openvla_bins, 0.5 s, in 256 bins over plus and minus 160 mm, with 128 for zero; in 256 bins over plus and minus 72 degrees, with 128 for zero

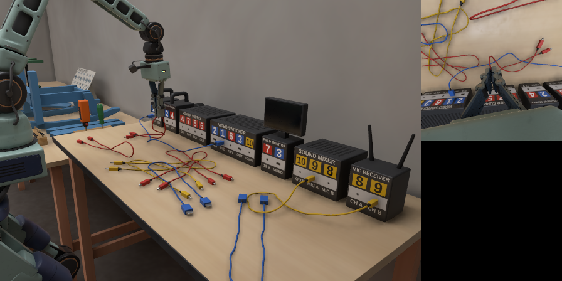R -190 -106 1247, 4 94 35, -74 -21 64, 3. Base. Camera 415, 0 -95 -30

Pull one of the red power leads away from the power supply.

178 212 106 128 128 128 0 128 128 128
